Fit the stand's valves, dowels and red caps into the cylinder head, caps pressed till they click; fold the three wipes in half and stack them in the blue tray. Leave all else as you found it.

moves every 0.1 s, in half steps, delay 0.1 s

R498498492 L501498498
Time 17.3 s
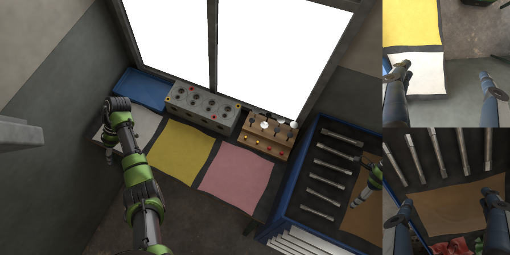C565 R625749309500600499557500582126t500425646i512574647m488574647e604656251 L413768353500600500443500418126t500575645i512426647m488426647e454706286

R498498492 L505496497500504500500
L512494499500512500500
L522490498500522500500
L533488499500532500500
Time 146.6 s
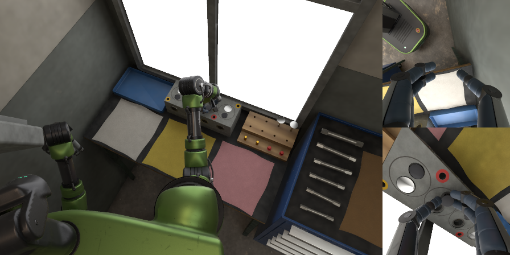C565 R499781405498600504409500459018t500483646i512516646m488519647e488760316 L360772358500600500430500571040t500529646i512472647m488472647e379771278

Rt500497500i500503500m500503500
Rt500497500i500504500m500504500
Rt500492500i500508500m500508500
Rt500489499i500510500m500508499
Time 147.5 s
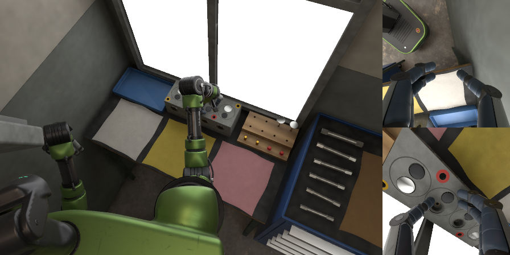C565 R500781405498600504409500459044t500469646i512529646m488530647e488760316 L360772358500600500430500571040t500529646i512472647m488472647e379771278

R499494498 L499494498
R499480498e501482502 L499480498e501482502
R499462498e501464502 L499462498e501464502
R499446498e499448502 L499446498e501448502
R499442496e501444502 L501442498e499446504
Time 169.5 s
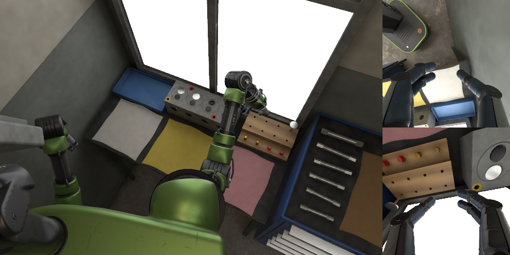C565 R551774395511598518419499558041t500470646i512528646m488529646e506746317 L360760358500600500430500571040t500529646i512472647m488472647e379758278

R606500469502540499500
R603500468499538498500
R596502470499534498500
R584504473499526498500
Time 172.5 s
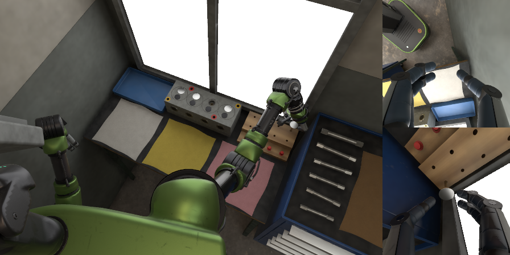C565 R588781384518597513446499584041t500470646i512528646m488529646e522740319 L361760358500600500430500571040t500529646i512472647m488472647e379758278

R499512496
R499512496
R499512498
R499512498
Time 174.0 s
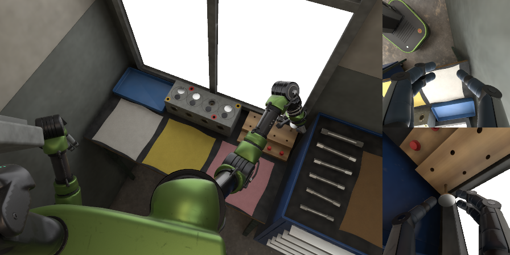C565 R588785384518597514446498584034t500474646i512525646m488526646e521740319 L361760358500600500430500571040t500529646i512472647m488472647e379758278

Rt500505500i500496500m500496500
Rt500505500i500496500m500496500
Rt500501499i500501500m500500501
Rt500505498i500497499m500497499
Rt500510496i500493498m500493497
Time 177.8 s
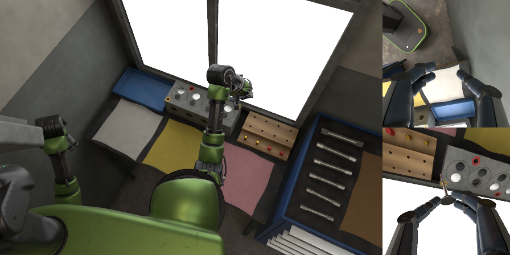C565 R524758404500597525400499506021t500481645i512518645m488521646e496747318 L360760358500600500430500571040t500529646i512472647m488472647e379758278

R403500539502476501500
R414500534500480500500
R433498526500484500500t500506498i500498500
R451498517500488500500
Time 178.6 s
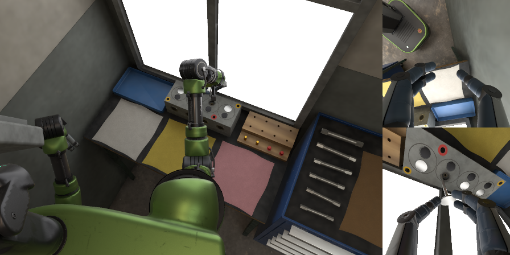C565 R503758413496597525401499489021t500482645i512518646m488521646e489745321 L360760358500600500430500571040t500529646i512472647m488472647e379758278

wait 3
R501498498
hold
hold
R503500495505500503500
R503500495508502506500
R504502493513504511500
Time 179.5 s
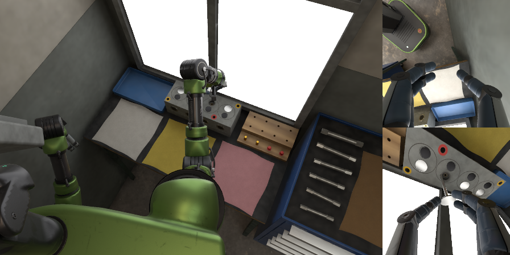C565 R503758413495596526401498489021t500482645i512518646m488521646e489746320 L360760358500600500430500571040t500529646i512472647m488472647e379758278

R504500491516504514500
R505502488517504516500
R506502490517504518500
R506502490517504518500
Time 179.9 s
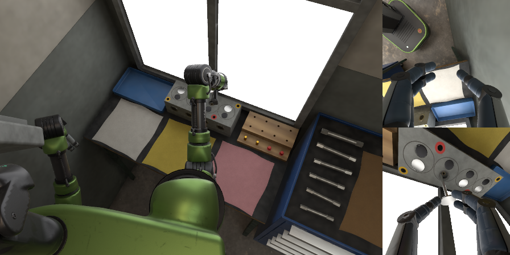C565 R504759412488593535401491491021t500482645i512518646m488521646e491749315 L360760358500600500430500571040t500529646i512472647m488472647e378758278

R506504490517506516500
R504508493513504511500
R501512496508502506500
R499516496
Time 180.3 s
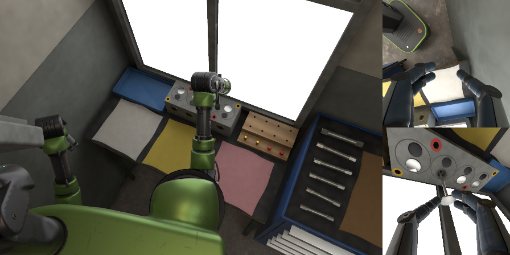C565 R504760411481588544402483492021t500482645i512518646m488521646e493751310 L360760358500600500430500571040t500529646i512472647m488472647e379758278

R501516498
R501512498
R501508498
hold
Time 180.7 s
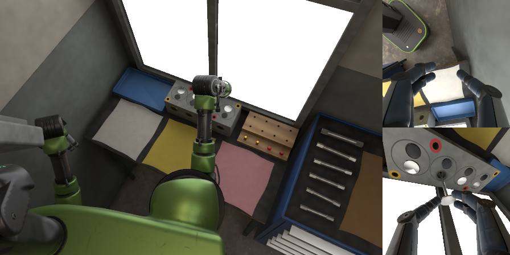C565 R504763411481588544402483492021t500482645i512518646m488521646e493752309 L360760358500600500430500571040t500529646i512472647m488472647e379758278

hold
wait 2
R498500499
R498502499
R498502499
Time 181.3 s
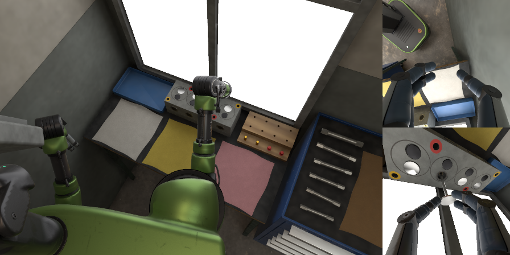C565 R504763411481588544402483492021t500482645i512518646m488521646e493752309 L360760358500600500430500571040t500529646i512472647m488472647e379758278

R498502499
R498504499
R498506499
R499508498498500501500
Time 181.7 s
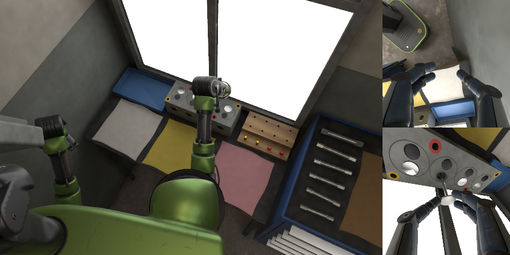C565 R504764411481588544402483492021t500482645i512518646m488521646e492752308 L360760358500600500430500571040t500529646i512472647m488472647e379758278

R499508498
R499508498
R499510498
R499512498
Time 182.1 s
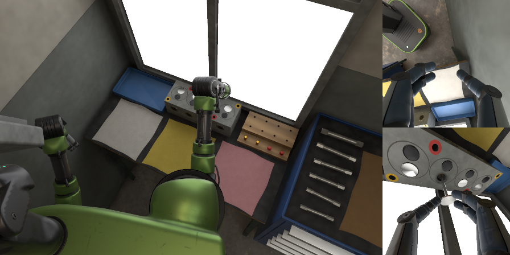C565 R504766411481588543402482492021t500482645i512518646m488521646e492752308 L360760358500600500430500571040t500529646i512472647m488472647e379758278

R501512498
R501512498
R501510498
R499512498
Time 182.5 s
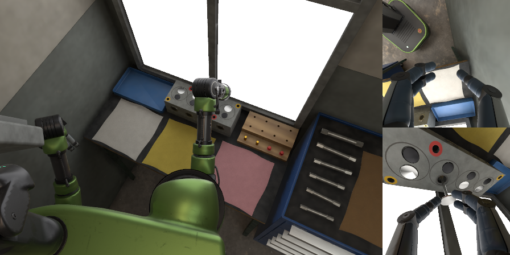C565 R504768411481588543402482492021t500482645i512518646m488521646e492752307 L360760358500600500430500571040t500529646i512472647m488472647e379758278

R499512498
R499512496
R499512498
R499512498
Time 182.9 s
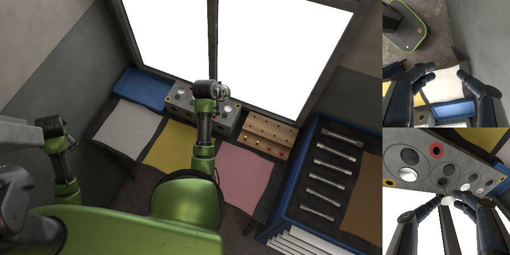C565 R504771411481588543402482492021t500482645i512518646m488521646e492753306 L360760358500600500430500571040t500529646i512472647m488472647e379758278

R499512498
R501512496
R501512496
R501512498
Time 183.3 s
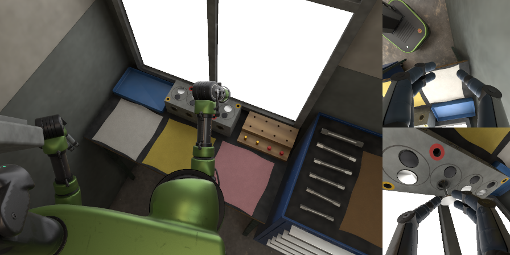C565 R504773411481588543402482492021t500482645i512518646m488521646e492753305 L360760358500600500430500571040t500529646i512472647m488472647e379758278

R499512498
R499512498
R499512498
R499512498
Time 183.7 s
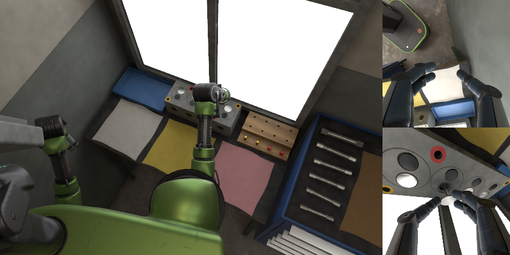C565 R504776411481588543402482492021t500482645i512518646m488521646e492753305 L360760358500600500430500571040t500529646i512472647m488472647e379758278

R499510498
R499510498t500505498i500499500m500492497
R499510498
R501512498
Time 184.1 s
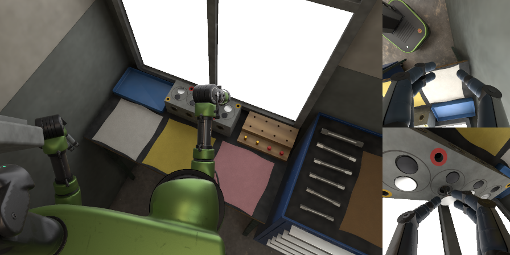C565 R504778411481588543402482492021t500482645i512518646m488521646e492754304 L360760358500600500430500571040t500529646i512472647m488472647e379758278

R501512496
R501508496
hold
R499500498
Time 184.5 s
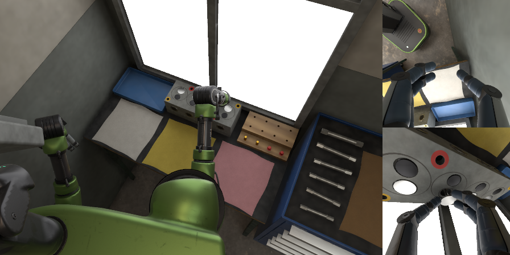C565 R504780411481588543402482492021t500482645i512518646m488521646e492754303 L360760358500600500430500571040t500529646i512472647m488472647e379758278

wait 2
Rt500503499m500494498
Rt500501500i500499500m500498499
Rt500499500i500501500m500501500
Rt500498500i500502500m500502500
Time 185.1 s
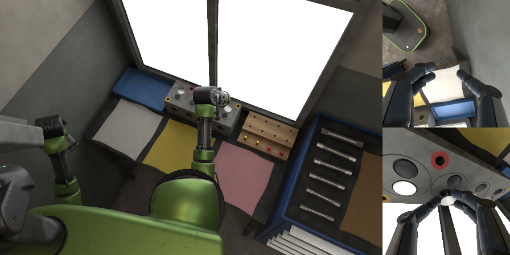C565 R504780411481588543402482492022t500481645i512519646m488521646e492754303 L360760358500600500430500571040t500529646i512472647m488472647e379758278

Rt500493500i500506500m500506500
Rt500490500i500509500m500507500
hold
hold
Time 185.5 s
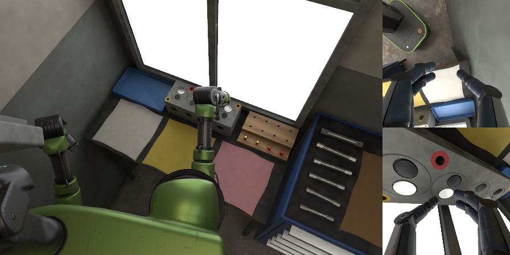C565 R504780411481588543402482492035t500474645i512525646m488527646e492754303 L360760358500600500430500571040t500529646i512472647m488472647e379758278

hold
Rm500500501
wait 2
R503490495t500507501i500493501m500492500
R508482490t500501500i500500501m500499499
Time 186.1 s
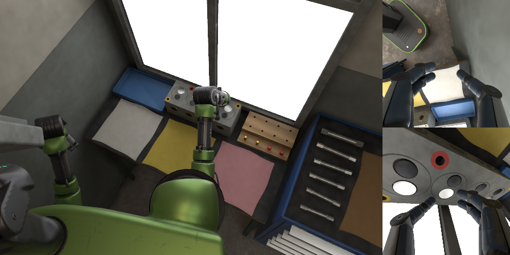C565 R504780411481588543402482492038t500472645i512527646m488527647e492754303 L360760358500600500430500571040t500529646i512472647m488472647e379758278

R518472483t500505499i500496499m500495499
R526472474498498499500t500505500i500494500m500495500
R538476465492494494500t500504500i500495500m500496500
R548488456485488490500t500504500i500496500m500496500
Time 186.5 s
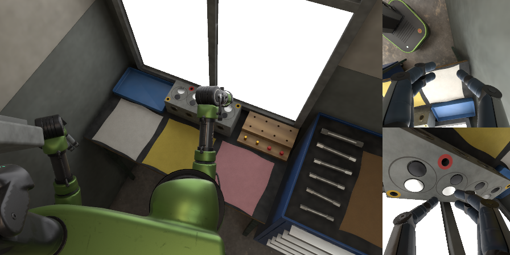C565 R508776407481589542402483491026t500478645i512521647m488521646e493754302 L360760358500600500430500571040t500529646i512472647m488472647e379758278

R559496449480486487500t500501500i500499500m500499500
R562500446478484487500t500505499i500496499m500496499
R564502445478486487500t500502500i500497500m500497500
R564504444478486487500t500502500m500498500
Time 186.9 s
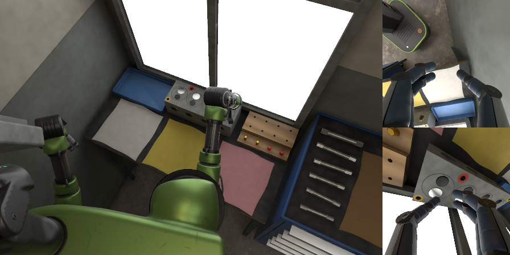C565 R518776398485594529402489484020t500482645i512518646m488518646e495755301 L360760358500600500430500571040t500529646i512472647m488472647e378758278

R564504445477484485500t500506498i500495499m500495499
R564504444477484485500t500501500i500499500m500499500
R564504444477484485500t500504499i500496499m500497499
R562504444477486485500t500497502i500501501m500501501
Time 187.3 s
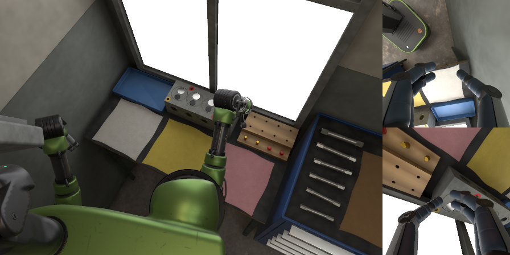C565 R529777388490598515403494476014t500484644i512515646m488516646e498755299 L360760358500600500430500571040t500529646i512472647m488472647e379758278

R560506447477486485500
R555510450478486487500t500497501
R542524462483488490500
R526536474i500501500
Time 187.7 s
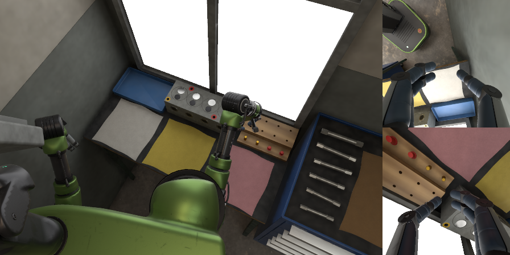C565 R539779380497600502405497469018t500482645i512516647m488517647e499755297 L360760358500600500430500571040t500529646i512472647m488472647e379758278

R511550487
R502556493
R498558499
R496552501
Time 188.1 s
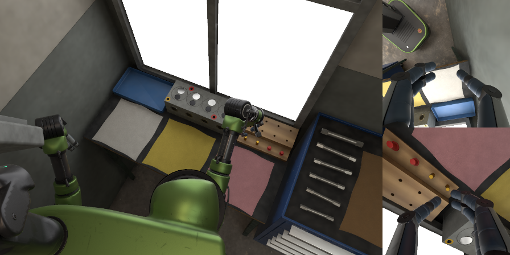C565 R541788378498600500405498468018t500482645i512517647m488517647e498756294 L360760358500600500430500571040t500529646i512472647m488472647e379758278

R498540501
R498528499
R499516498
hold
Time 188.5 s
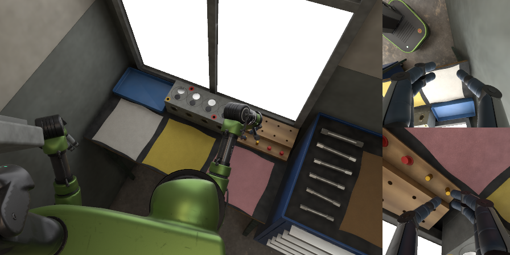C565 R540794378498600500405498468018t500482645i512517647m488517647e498757293 L360760358500600500430500571040t500529646i512472647m488472647e379758278

hold
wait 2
R499502498500504500500
R499506498500508500500
R498510499499512498500
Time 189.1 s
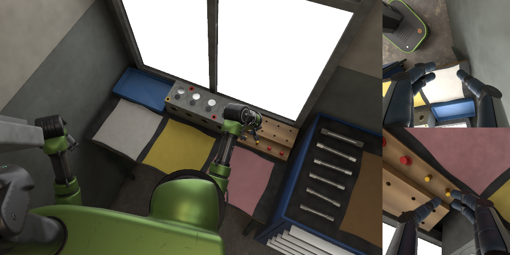C565 R540795378498600500405498470018t500482645i512517647m488517647e498757293 L360760358500600500430500571040t500529646i512472647m488472647e379758278

R498512499499516498500
R497512497499516498500
R499512496500516500500
R499512496500516500500
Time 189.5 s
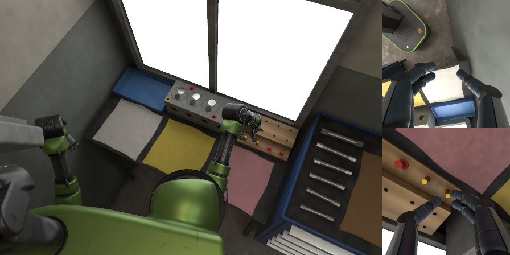C565 R540797378499600500402499478018t500482645i512517647m488517647e497757293 L360760358500600500430500571040t500529646i512472647m488472647e379758278

R499512498500514500500
R499512498
R499514498
R499514498
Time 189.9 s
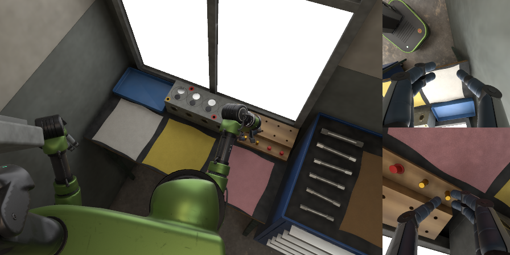C565 R540800378499600500401499484018t500482645i512517647m488517647e497757294 L360760358500600500430500571040t500529646i512472647m488472647e379758278

R499512498
R499508498
R499506498
hold
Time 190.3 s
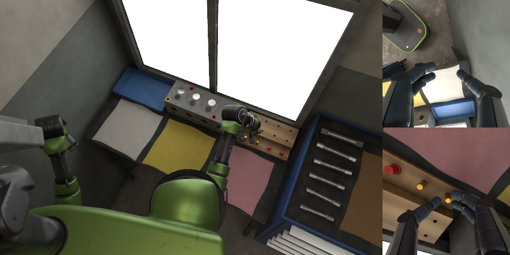C565 R540802378499600500401499484018t500482645i512517647m488517647e497757294 L360760358500600500430500571040t500529646i512472647m488472647e379758278

hold
hold
Rt500504500i500495500m500496500
Rt500505500m500495500
Rt500505500i500494500m500495500
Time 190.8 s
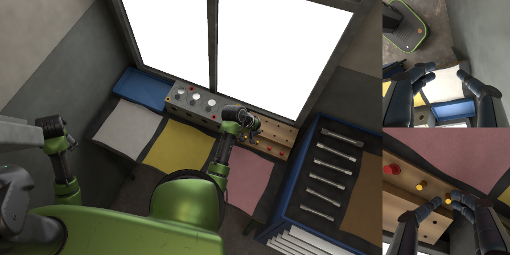C565 R540802378499600500401499484013t500485645i512514647m488514647e497757294 L360760358500600500430500571040t500529646i512472647m488472647e379758278

Rt500505500i500494500m500495500
Rt500505500i500494500m500495500
Rt500505500i500494500m500495500
Rt500501500i500495500m500494500
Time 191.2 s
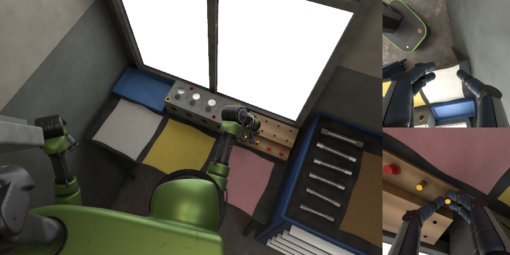C565 R540802378499600500401499484002t500489646i512508647m488509647e497757294 L360760358500600500430500571040t500529646i512472647m488472647e379758278

Rt500503499i500497499m500497499
Rt500508496i500493496m500494497
Rt500514493i500490494m500490494
Rt500515492i500489494m500489494
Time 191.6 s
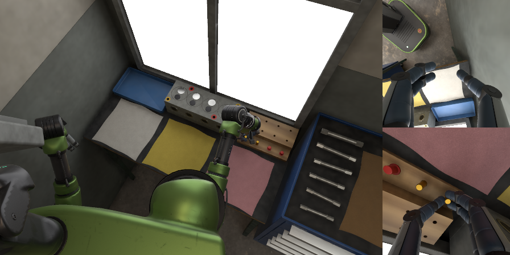C565 R540802378499600500401499484000t500492644i512504645m488508647e497757294 L360760358500600500430500571040t500529646i512472647m488472647e379758278

Rt500511495i500493497m500490496
Rt500505498i500497499m500495498
hold
hold
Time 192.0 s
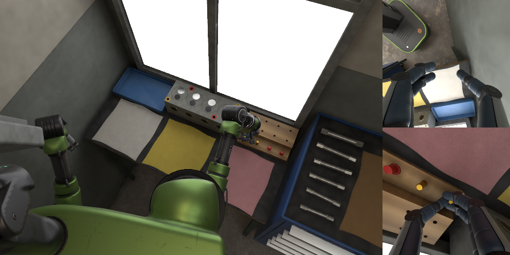C565 R540802378499600500401499484000t500495643i512502644m488504645e497757294 L360760358500600500430500571040t500529646i512472647m488472647e379758278

Rt500503499i500499500m500498499
Rt500497501i500505501m500504501
Rt500489502i500512502m500510501
Rt500487502i500514502m500512501
Ri500514502m500511501
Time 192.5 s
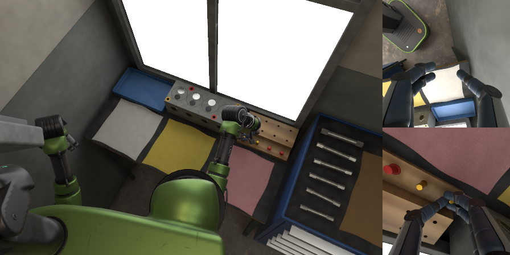C565 R540802378499600500401499484003t500489644i512508645m488510646e497757294 L361760358500600500430500571040t500529646i512472647m488472647e379758278

Rt500495501i500511501m500508501
Rm500505501
Ri500505500
hold
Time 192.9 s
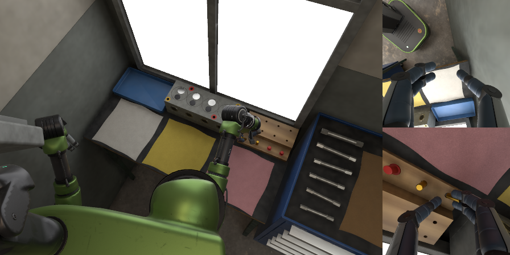C565 R540802378499600500401499484020t500482646i512519646m488519647e497757294 L360760358500600500430500571040t500529646i512472647m488472647e379758278

hold
Ri500501501m500499500
Ri500498501m500498500
Ri500496500m500497500
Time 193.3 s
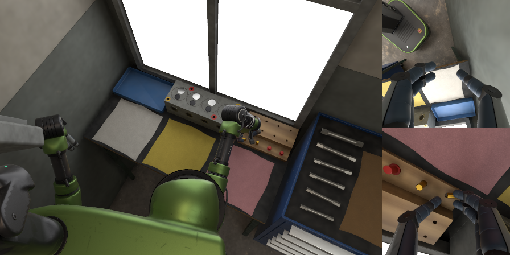C565 R540802378499600500401499484022t500482646i512521647m488520647e497757294 L360760358500600500430500571040t500529646i512472647m488472647e379758278

R499486498
R499462498
R499440498
R499428498i500499500
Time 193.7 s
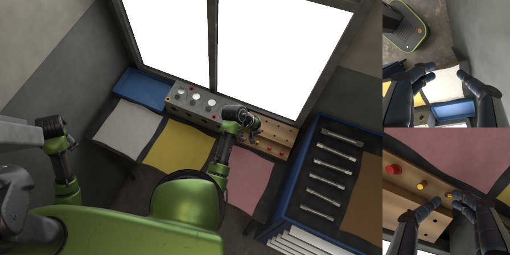C565 R540799378499600500401499484019t500482646i512518647m488517647e497756294 L360760358500600500430500571040t500529646i512472647m488472647e379758278

R499428498
R500426500
R500440500499498502500
R499462498
